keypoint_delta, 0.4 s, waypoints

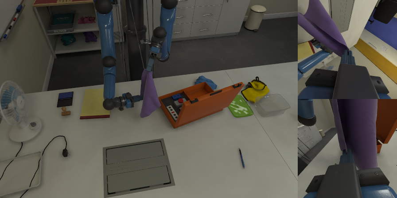R -51 1002 929, 89 18 41, 42 0 -91, 2. L -6 753 916, -30 59 -75, 14 -75 -65, 2. Base. Camera 1182, 0 74 67, 100 0 0

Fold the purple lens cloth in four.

R486479498498526490500525480 L507498494497506505498499500
